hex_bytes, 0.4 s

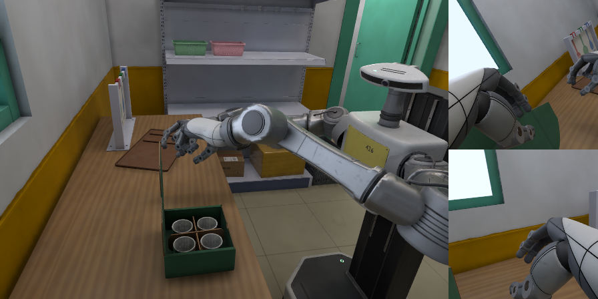R -153 423 894, -55 63 -56, -83 -34 43, 39, tips 14 22 134, 26 77 136, 7 78 136, -11 44 71. L -70 336 681, -35 88 32, 82 46 -35, 22, tips 16 -32 134, 25 -69 135, 7 -70 135, -11 -44 71. Base. Camera 619, 2 43 90, 100 -4 0

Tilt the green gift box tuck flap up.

9538049796439D9BC4A578047FC8097FF8187FC8008008008008008004CF61E6ADAA579039ECAD800800800800800800800800800800800800800800800
